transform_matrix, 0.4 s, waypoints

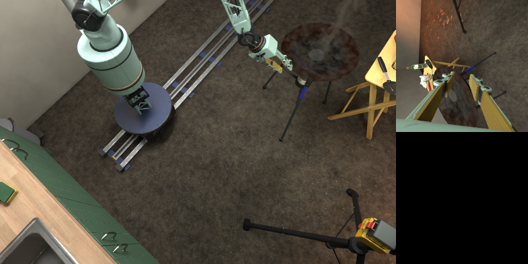R 706 -734 848, 50 -46 -74, -39 64 -66, 50. Base. Camera -124 -1192 1981, 18 37 -91, 78 -61 -10
matrix: -0.774 -0.392 0.497 0.706 -0.617 0.640 -0.457 -0.734 -0.139 -0.661 -0.738 0.848; gripper: 0.050
base: 0.000 0.000 0.000

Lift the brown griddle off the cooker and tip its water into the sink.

matrix: -0.488 -0.448 0.749 0.731 -0.872 0.285 -0.398 -0.747 -0.035 -0.847 -0.530 0.800
